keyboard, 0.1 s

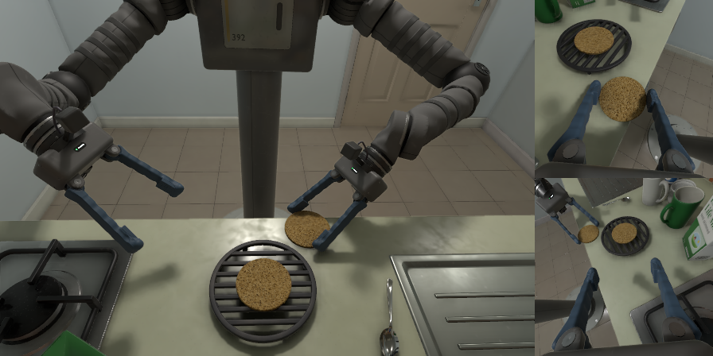R -172 364 305, 71 67 -21, -29 0 -96, 103. L 91 470 372, -68 64 -35, -39 9 92, 90. Camera 485, 1 68 73, 100 -2 0

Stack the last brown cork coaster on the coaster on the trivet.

L> a1 r6 s1 x2
